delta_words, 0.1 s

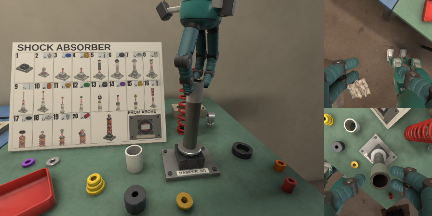R 61 71 270, 0 100 1, 56 -1 83, 39, tips 0 -28 145, 12 27 146, -12 27 147. L -367 -38 -109, 0 100 0, 79 0 61, 60, tips 0 39 145, 12 -38 146, -12 -38 146. Base. Head -38 25. Camera 273, 0 42 91, 100 0 0

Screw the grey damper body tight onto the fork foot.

R left 1 away 1 tipaway 0 close 9t500505500i500495500m500495500 L right 0 open 1t500500500i500500500m500500500
